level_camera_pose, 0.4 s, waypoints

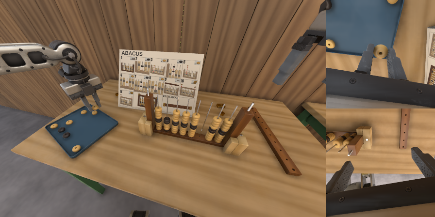R 337 115 239, 0 100 0, 100 0 -2, 110. L -293 296 356, 0 100 0, 63 0 78, 26. Base. Head 1 41. Camera 401, 0 66 76, 100 0 0
R584529310500600500600500498110 L427574339500600500563500578026 B500500500 E500500

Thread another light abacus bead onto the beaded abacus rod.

L448560335500600500563500578017
